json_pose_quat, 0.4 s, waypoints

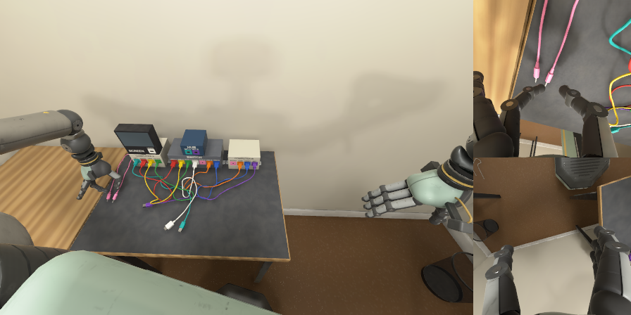R 424 -329 276, 0 0 -100, 0 100 0, 126, tips 0 -75 145, 23 74 147, 0 74 147, -23 74 147. L 384 632 60, -13 -8 -99, 55 -83 -1, 22, tips 0 21 145, 23 -102 129, 0 -19 147, -23 -102 130. Base. Camera 130 21 701, 64 17 -75, 25 -97 0
{"right": {"position": [0.424, -0.329, 0.276], "rotation": [0.001, 0.000, -1.000, 0.001], "gripper": 0.126, "thumb": [0.000, -0.075, 0.145], "index": [0.023, 0.074, 0.147], "middle": [0.000, 0.074, 0.147], "ring": [-0.023, 0.074, 0.147]}, "left": {"position": [0.384, 0.632, 0.060], "rotation": [0.018, 0.955, 0.287, -0.076], "gripper": 0.022, "thumb": [0.000, 0.021, 0.145], "index": [0.023, -0.102, 0.129], "middle": [0.000, -0.019, 0.147], "ring": [-0.023, -0.102, 0.130]}, "base": [0.000, 0.000, 0.000]}

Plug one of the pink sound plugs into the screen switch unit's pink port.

{"left": {"position": [0.380, 0.634, 0.040], "rotation": [0.016, 0.965, 0.253, -0.073], "middle": [0.000, -0.020, 0.147]}}
